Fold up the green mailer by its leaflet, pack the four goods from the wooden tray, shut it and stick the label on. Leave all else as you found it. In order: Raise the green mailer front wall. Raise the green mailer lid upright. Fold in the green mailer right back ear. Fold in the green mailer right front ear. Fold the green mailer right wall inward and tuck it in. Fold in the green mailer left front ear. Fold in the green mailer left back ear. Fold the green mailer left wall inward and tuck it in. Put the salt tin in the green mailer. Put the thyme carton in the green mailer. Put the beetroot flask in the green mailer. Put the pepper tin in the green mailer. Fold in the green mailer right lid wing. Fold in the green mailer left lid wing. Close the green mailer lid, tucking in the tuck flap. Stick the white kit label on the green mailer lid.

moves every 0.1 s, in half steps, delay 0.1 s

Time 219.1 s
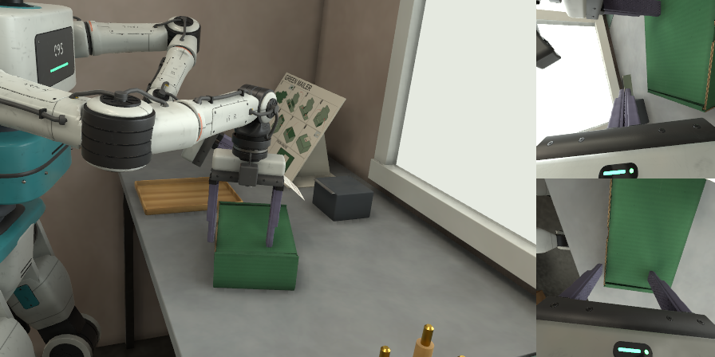C521 R498618466496600500600504505100e459549404 L509594506590543498457590493000e452536576

L471518393498512508500
L483516416497510507500
L492514446499506506500
L498508475
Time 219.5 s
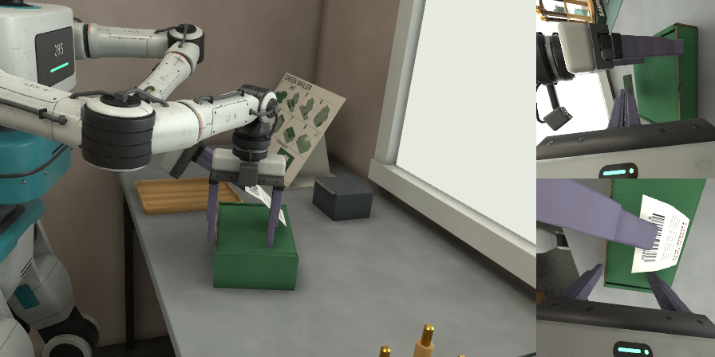C521 R498618466496600500600504505100e459549404 L501597483587549489451587496000e457540559

L499502491500502500500
hold
hold
hold
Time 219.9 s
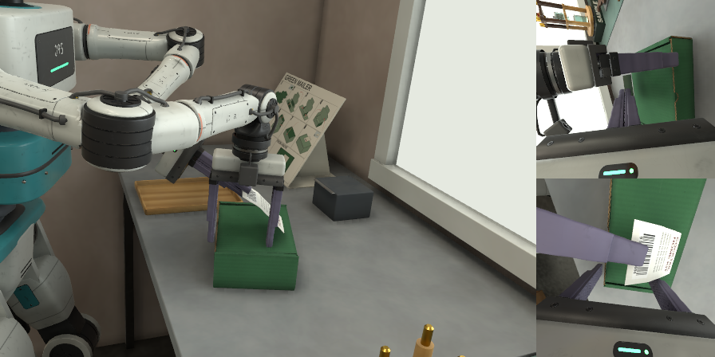C521 R498618466496600500600504505100e459549404 L501598481586549488450587497000e457540558

L503502501
L501508502
L498522501e501508494
L496530500499498498500e503510489
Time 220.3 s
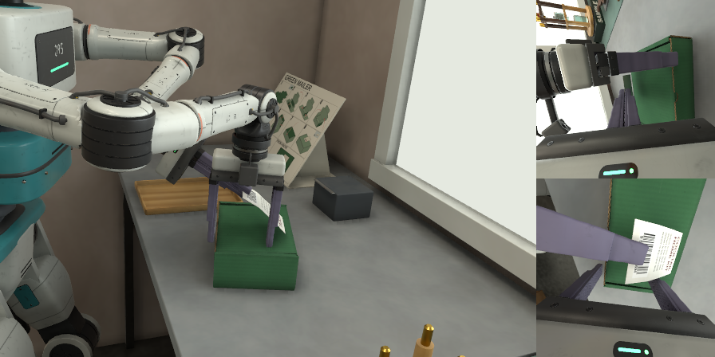C521 R498618466496600500600504505100e459549404 L501599481586549488450587497000e457541558

Re501506502 L493530500500500496500e500518486
L490530499501500494500
L487532499501500494500
L483534496501500494500
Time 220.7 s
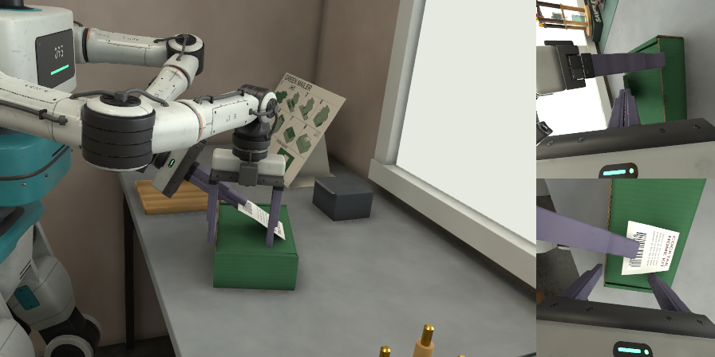C521 R498618466497600500600504505100e459549404 L499605481588546489453588497000e457544556

L482536497500500493500
L486534500500500493500
L491530501
L497520499500500500512
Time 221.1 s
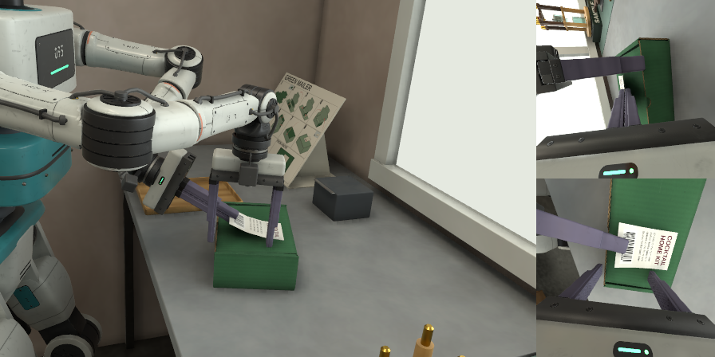C521 R498618466496600500600504505100e459549404 L495613481590542489458591497000e457551552

L499508498500500500500
L500500500
L500498500
L488492500
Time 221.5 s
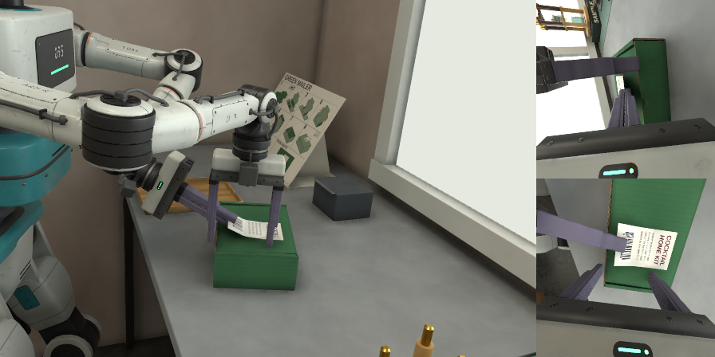C521 R498618466496600500600504505100e459549404 L495614481590541489458591497012e457553552

L467484504
L482480505504510502488e502472518
Re499510503 L528480506509528506500e499436555
L572486509511540507500
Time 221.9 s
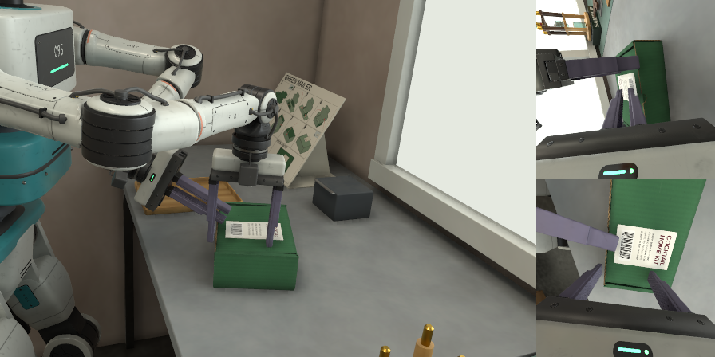C521 R498618466496600500600504505100e459549404 L492611481589543484457590502012e457550553

L597496507511540507500
L605512502509530506500
L599532499505516504500e497498511
L569538497e504518491
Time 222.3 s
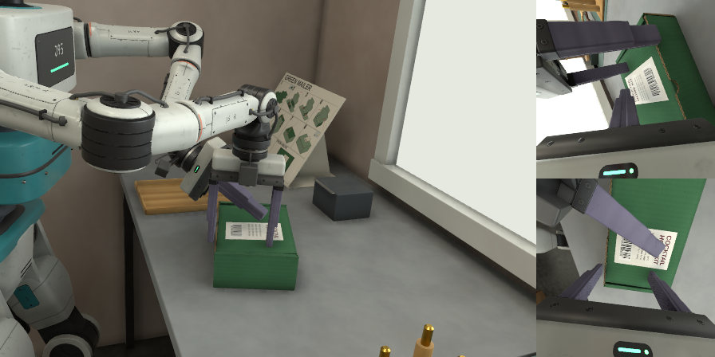C521 R498618466497600500600504505100e459550404 L515612482581549467455587519000e455539567

L528532496e504522491
L492522498e501518497
L463514497e500512500
L443514496499500503500e500508500
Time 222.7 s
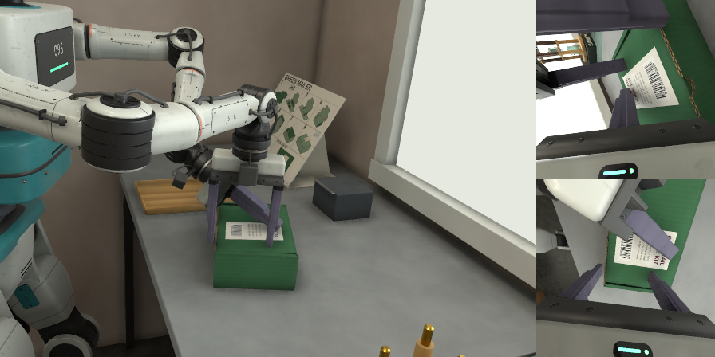C521 R498618466496600500600504505100e459550404 L517616482581547466457588519000e456542566

L435514494e500508500
L432516493e501508497
L432516493e501508494
L432516493e501510494
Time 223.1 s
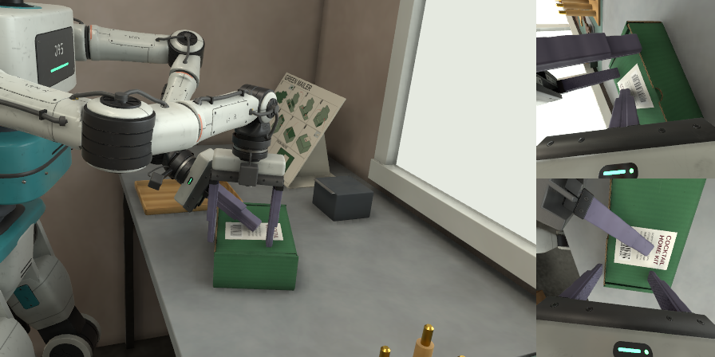C521 R498618466496600500600504505100e459550404 L504616481582546466458589519000e456544566

L432516493e501514490
L442508494e501508494
L461490494e502488499
L482482497
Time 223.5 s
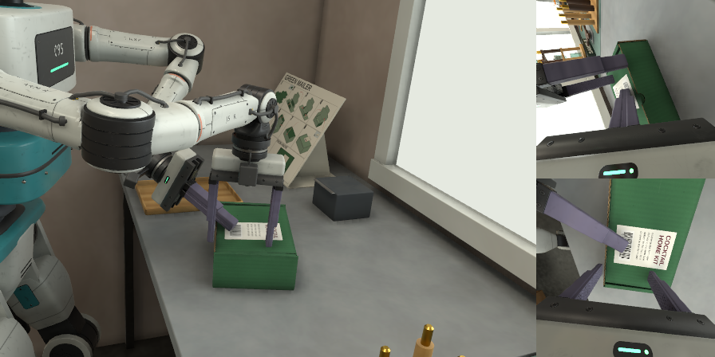C521 R498618466496600500600504505100e459550404 L493616480581548466456588519000e456544565

L497484499
hold
hold
hold
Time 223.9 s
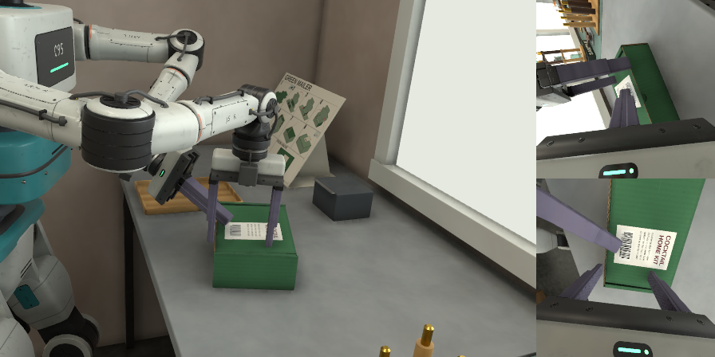C521 R498618466496600500600504505100e459550404 L492614480581548466456587519000e456543565

R500488496 L500470507498488494537
R500462493 L501438516497476488540
R500436481 L500426526495470484540
R496426464 L502432534497470483540e506492475
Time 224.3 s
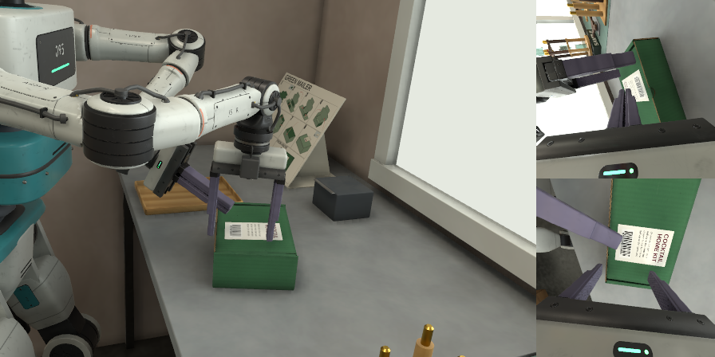C521 R498612465495600500600505505100e459548404 L492605482587543475459590513012e456542563

R493438443 L504446533496474486533
R490454428 L506460529498480489500
R490472435 L503480517498488494500
R495484454 L502492506
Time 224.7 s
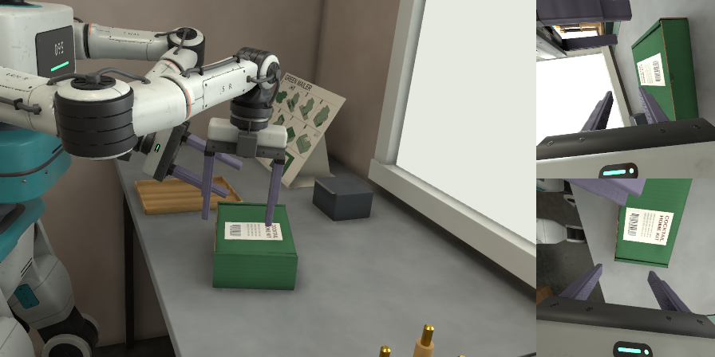C521 R496599451495600500600505504100e454542392 L493594489593534490466594504056e457541560

R497496476
hold
hold
hold
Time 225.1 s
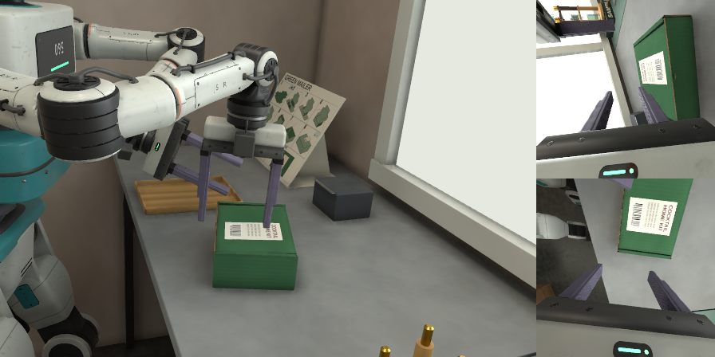C521 R496599448495600500600505504100e453542390 L493594489593534490466594503056e457541560

hold
hold
hold
hold
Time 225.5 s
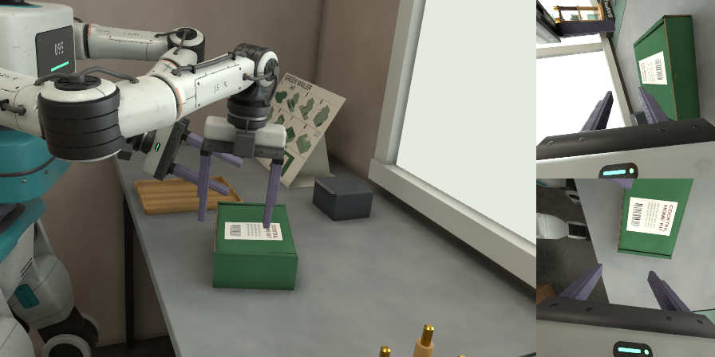C521 R496599448495600500600505504100e453542390 L493594489593534490466594504056e457541560

hold
hold
hold
hold
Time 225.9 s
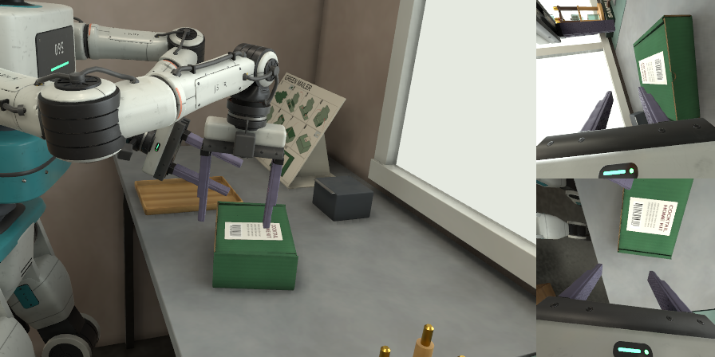C521 R496599448495600500600505504100e453542390 L493594489593534490466594504056e457541560

done
